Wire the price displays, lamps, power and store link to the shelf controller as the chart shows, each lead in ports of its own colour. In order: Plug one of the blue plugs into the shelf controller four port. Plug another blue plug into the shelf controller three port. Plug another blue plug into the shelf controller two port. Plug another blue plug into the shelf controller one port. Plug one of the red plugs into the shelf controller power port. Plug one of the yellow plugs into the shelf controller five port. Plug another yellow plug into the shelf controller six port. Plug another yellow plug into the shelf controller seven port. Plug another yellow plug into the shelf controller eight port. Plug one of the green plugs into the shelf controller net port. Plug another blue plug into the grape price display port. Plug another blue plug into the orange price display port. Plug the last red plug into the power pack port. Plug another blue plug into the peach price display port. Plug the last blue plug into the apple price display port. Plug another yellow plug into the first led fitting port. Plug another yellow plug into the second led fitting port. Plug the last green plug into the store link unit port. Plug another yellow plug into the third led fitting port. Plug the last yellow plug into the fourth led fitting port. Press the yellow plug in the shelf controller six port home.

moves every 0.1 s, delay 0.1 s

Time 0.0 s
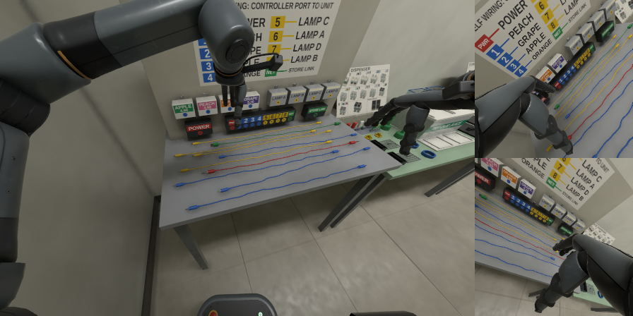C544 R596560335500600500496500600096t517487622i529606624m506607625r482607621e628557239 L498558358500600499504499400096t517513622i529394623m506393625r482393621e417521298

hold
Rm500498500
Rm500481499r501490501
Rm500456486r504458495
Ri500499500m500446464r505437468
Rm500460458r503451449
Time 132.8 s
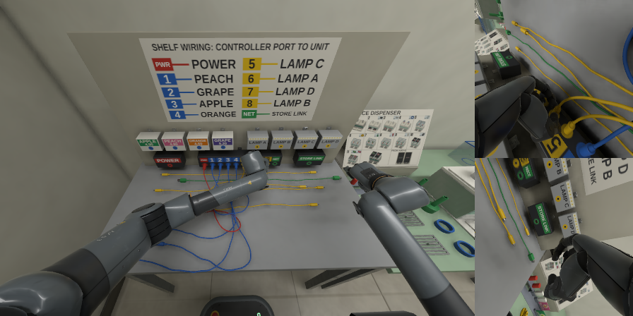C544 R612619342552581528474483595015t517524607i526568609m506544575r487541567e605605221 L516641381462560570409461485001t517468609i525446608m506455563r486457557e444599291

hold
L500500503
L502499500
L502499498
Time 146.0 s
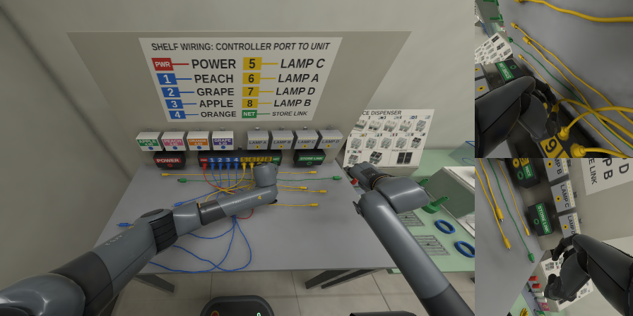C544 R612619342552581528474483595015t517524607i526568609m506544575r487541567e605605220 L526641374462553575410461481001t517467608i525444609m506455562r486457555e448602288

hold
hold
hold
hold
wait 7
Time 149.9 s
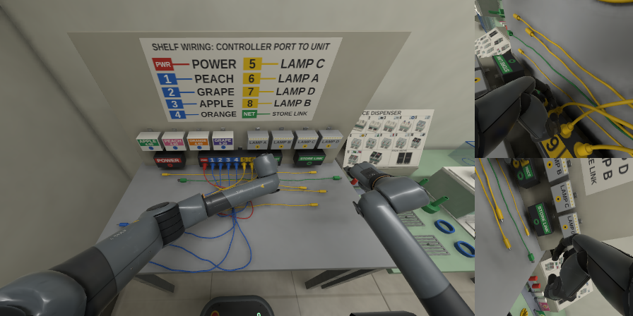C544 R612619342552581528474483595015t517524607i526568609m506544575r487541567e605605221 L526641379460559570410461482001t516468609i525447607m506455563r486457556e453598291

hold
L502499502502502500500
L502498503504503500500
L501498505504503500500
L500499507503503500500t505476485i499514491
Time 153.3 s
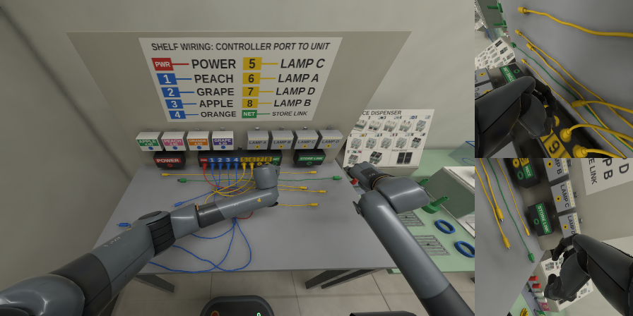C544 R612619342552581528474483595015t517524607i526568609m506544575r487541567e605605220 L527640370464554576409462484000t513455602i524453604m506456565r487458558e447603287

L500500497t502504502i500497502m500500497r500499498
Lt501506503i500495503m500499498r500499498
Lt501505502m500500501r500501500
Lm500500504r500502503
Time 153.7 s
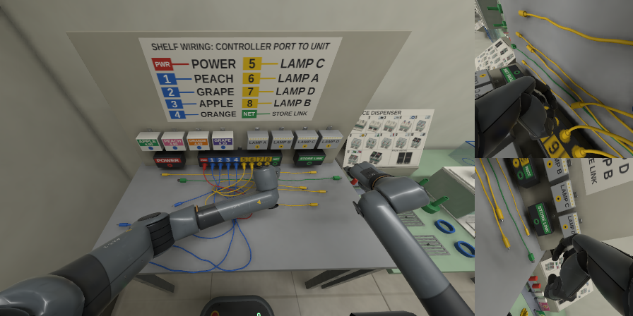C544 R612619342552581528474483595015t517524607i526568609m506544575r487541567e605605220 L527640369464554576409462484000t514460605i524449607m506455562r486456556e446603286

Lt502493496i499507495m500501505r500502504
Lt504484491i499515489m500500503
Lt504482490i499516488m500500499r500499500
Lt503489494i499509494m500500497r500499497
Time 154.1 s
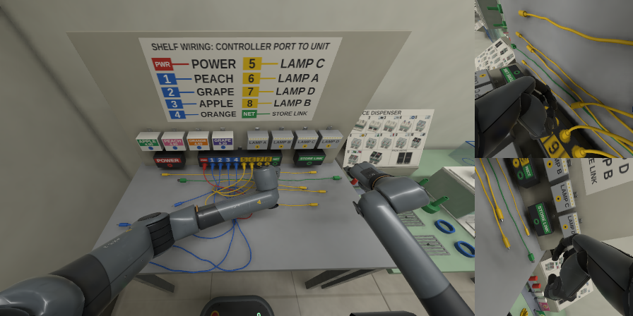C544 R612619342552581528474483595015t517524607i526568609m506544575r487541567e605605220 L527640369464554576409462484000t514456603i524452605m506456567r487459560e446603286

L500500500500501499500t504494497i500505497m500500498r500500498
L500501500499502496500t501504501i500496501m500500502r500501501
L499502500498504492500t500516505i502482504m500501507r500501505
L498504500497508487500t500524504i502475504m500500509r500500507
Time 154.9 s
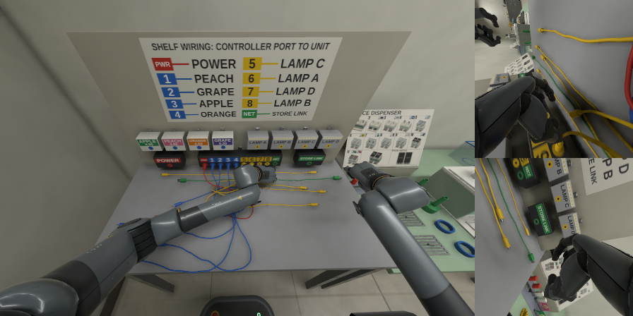C544 R612619342552581528474483595015t517524607i526568609m506544575r487541567e605605220 L527643369493564576401488501019t515478607i526428609m506456574r487460566e435606283

L497507500495513480500t502499500
L494507501496510483500t502498500i500502500
L490507502497507488500t503497500
L487507501498503494500t503497501
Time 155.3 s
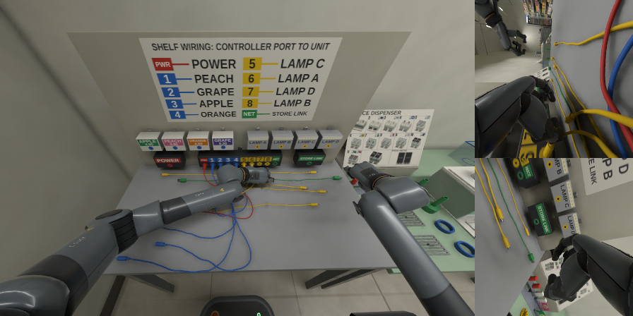C544 R612619342552581528474483595015t517524607i526568609m506544575r487541567e605605220 L527645369528565571404519520017t515477607i526430609m506456575r487460567e424599286

L486507501
L489506500t503501501
L493504500i500501500
Lt502502501
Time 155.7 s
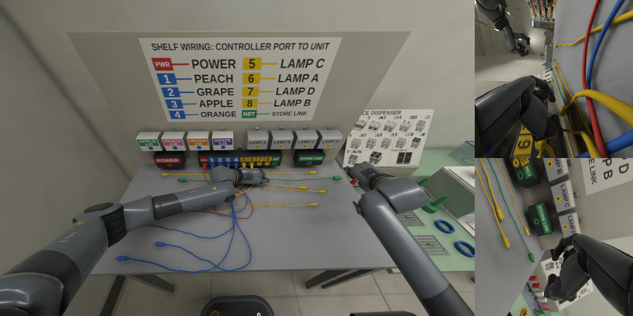C544 R612619342552581528474483595015t517524607i526568609m506544575r487541567e605605220 L522647369531565570405523521013t518473607i526430609m506456575r487460567e418595288

L499501501t501503501
hold
Lt500503501
Lt500503501
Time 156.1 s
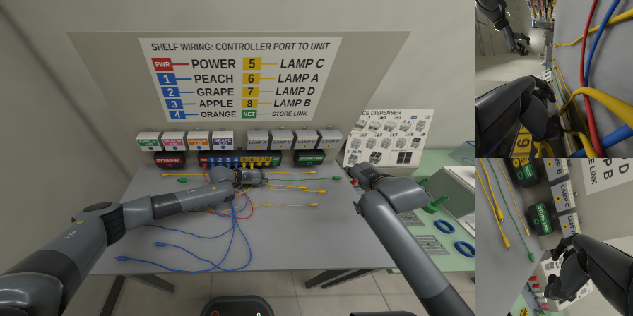C544 R612619342552581528474483595015t517524607i526568609m506544575r487541567e605605220 L522647369531565570405523521014t519474608i526431609m506456575r487460567e418594288

Lt499503501
Lt499503500
Lt499503500
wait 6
Lt499501500
hold
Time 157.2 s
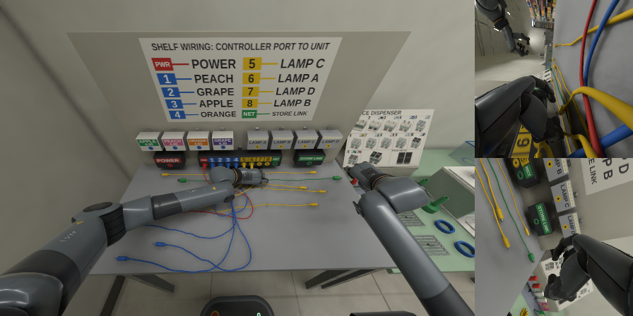C544 R612619342552581528474483595015t517524607i526568609m506544575r487541567e605605220 L522647369531565570405523521016t518477608i526431609m506456575r487460567e418594288

hold
L499502500500501499500
L499504500t500501500
L499508500501501499500
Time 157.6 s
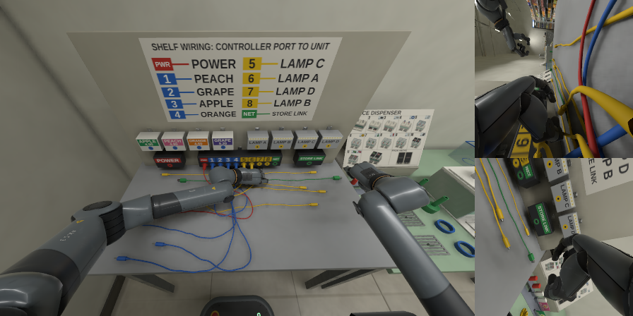C544 R612619342552581528474483595015t517524607i526568609m506544575r487541567e605605220 L522647369532565570405523522016t517476607i526431609m506456575r487460567e418594288

L499510500502501499500
L499508500
L499506500t501501501
L499505500
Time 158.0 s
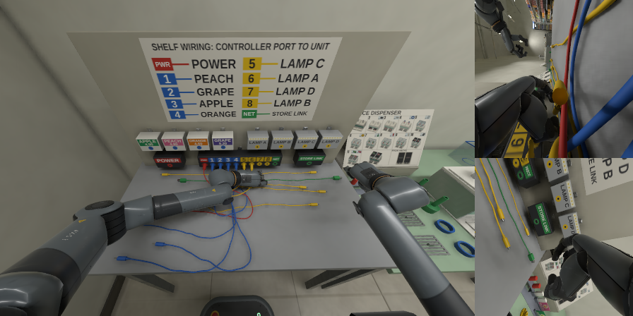C544 R612619342552581528474483595015t517524607i526568609m506544575r487541567e605605221 L521650369533563571406523523016t515476607i526431609m506456575r487460567e418594289

Lt503502501
hold
Lt504502500
hold
hold
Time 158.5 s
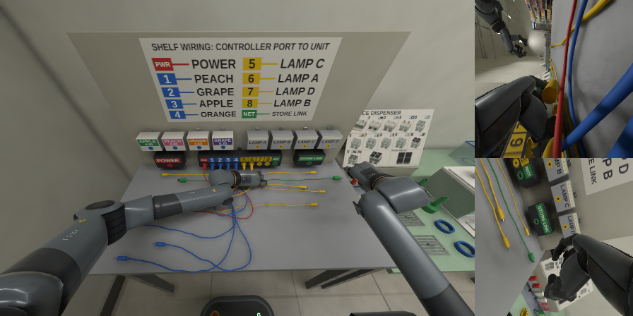C544 R612619342552581528474483595015t517524607i526568609m506544575r487541567e605605221 L521651369533563571405523523015t516475607i526431609m506456575r487460567e418594289

Lt502497501i500505500
Lt501497501
L500503500500500499500t501497501i500505500
Lt501498501i499505500
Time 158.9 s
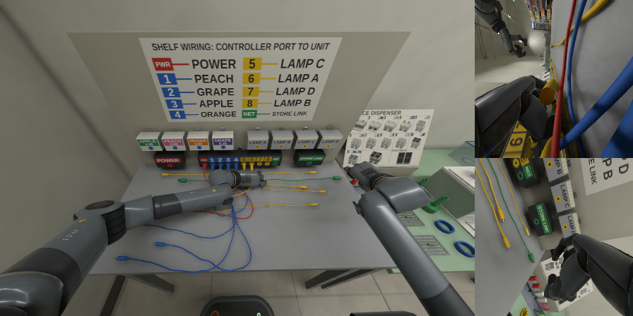C544 R612619342552581528474483595015t517524607i526568609m506544575r487541567e605605221 L521651369532563571405523523011t516473607i526435609m506456575r487460567e418594289

Lt502498500i500505500
Lt502498500i500505500
Lt502497500i500500499
L501501499t501497501i500499500
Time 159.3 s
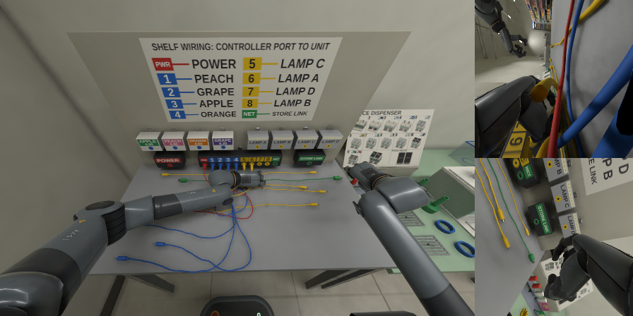C544 R612619342552581528474483595015t517524607i526568609m506544575r487541567e605605221 L521651369533562571405523523005t516470607i525441609m506456575r487460567e418594289

Lt501497500i500498500
Lt501496500
Lt501495500
hold
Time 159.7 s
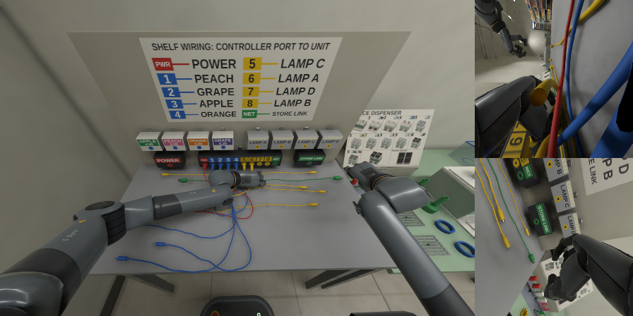C544 R612619342552581528474483595015t517524607i526568609m506544575r487541567e605605220 L521651369533562571406523523003t516467608i525439609m506456575r487460567e418594289

Lt501496500
Lt501497500
Lt501497500
Lt502498498i500504498
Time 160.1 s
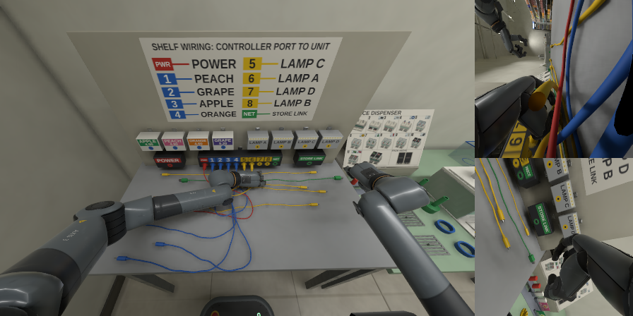C544 R612619342552581528474483595015t517524607i526568609m506544575r487541567e605605220 L521651369533562571406523523000t516463608i525439609m506456575r487460567e418594288

Lt503490494i499512494m500500498r500500497
Lt504483489i499518489m500500497
L500499500t504481488i498519488m500500497r500500497
L500496500m500500497r500500497
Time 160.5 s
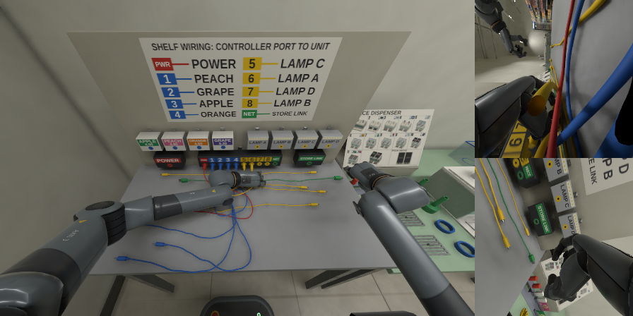C544 R612619342552581528474483595015t517524607i526568609m506544575r487541567e605605220 L521651369533562571406524523000t516463607i525440609m506456573r487460564e418594288

L500492501t505482489i499518489m500500497r500500497
L500489501t504486493i499514492m500500497r500500497
L500491500t503490495i499510494m500500497r500500497
L500495500m500500497
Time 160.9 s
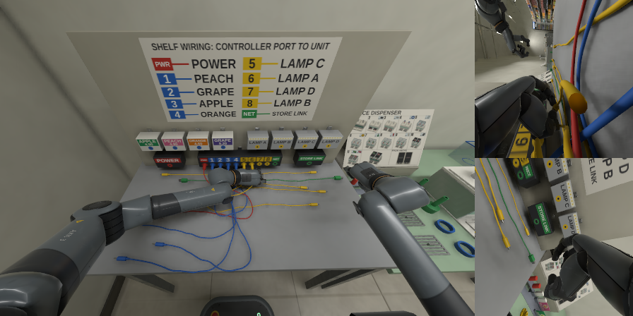C544 R612619342552581528474483595015t517524607i526568609m506544575r487541567e605605220 L521648369533562571406524523000t516463608i525440609m506456568r487460560e417593288

Li499511494m500500497r500499497
Lt503487493i499513493m500500497
Lt503485492i499514492m500499498
Lt504483490i499516490m500499498r500499499
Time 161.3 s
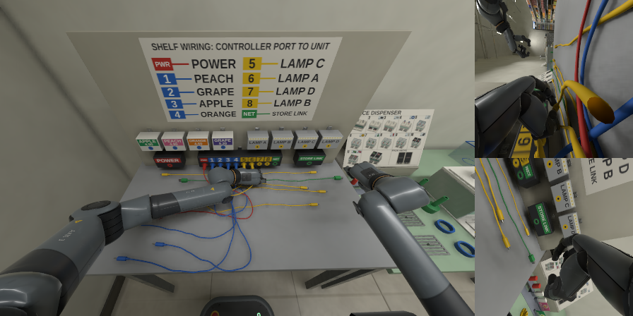C544 R612619342552581528474483595015t517524607i526568609m506544575r487541567e605605220 L521647369533562571406524523000t517463608i525441609m506456565r487459557e417593288

Lt504481489i499518488r500498499
Lt504479487i498520487
hold
L502499499500499502500
L504498499501497505500
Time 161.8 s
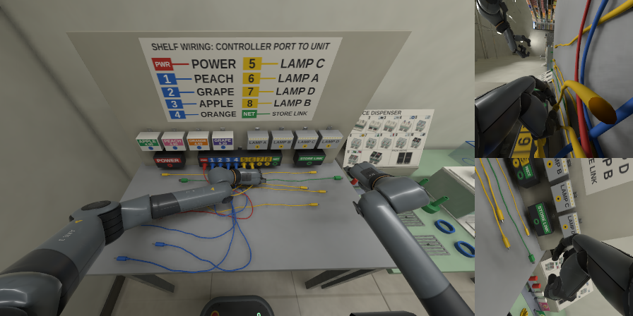C544 R612619342552581528474483595015t517524607i526568609m506544575r487541567e605605220 L521647369533562571406524523000t516463608i525441610m506455563r486457556e417593288

L505496498502494509500
L506494498502491514500
L507492499503488518500
L507492500504486520500
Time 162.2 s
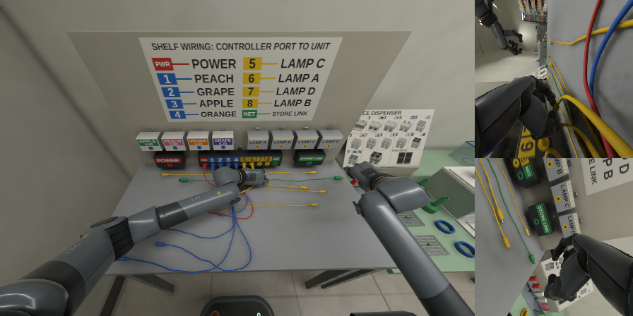C544 R612619342552581528474483595015t517524607i526568609m506544575r487541567e605605220 L523646368518565574402510515000t516463608i525441610m506455563r486457556e423604281

L507492500504485520500
L508492500504486520500e532499508
L508493501504487519500e529490516
L506494503503488517500e528489515
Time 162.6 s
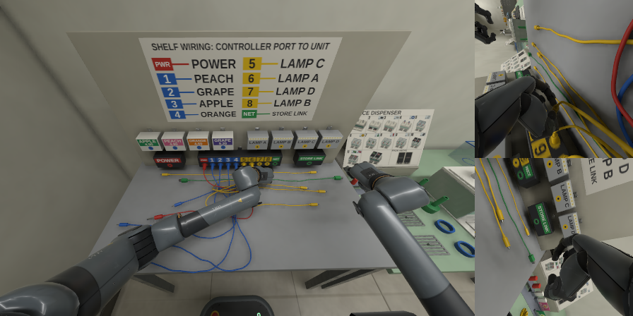C544 R612619342552581528474483595015t517524607i526568609m506544575r487541567e605605220 L524643369483562577402480495000t515463608i525441610m506455563r486457556e437608281

L504496507502491513500
L502499512501495507500
L501500513501498503500t506482490i499517489
L500500510t505487493i499513492m500499499r500500499
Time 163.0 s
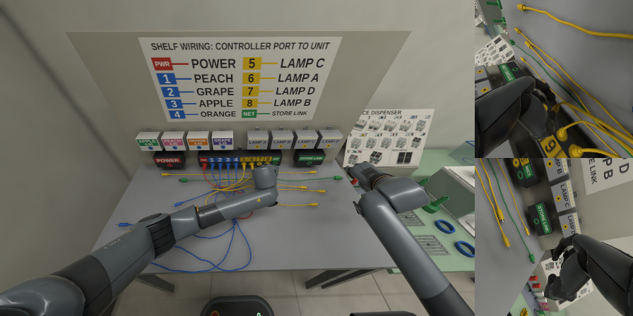C544 R612619342552581528474483595015t517524607i526568609m506544575r487541567e605605220 L525641371463555575409463482000t515463608i525441610m506455563r486457556e448603286

L500500505500500500500t504489495i499510494
hold
L500500500t503489494m500501501r500500501
hold
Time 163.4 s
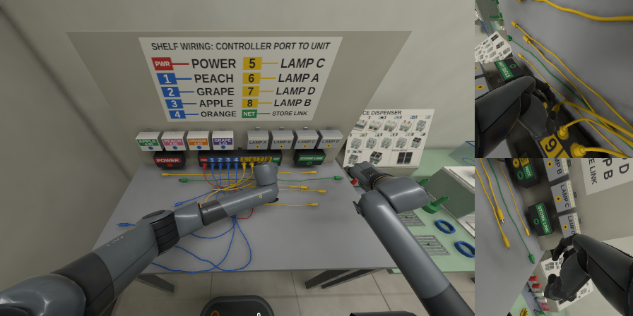C544 R612618342552581528474483595015t517524607i526568609m506544575r487541567e605605220 L525641374461554574410461481000t516463609i525441610m506454562r486457555e449602287

hold
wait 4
L500500497
L500499492
L500497483
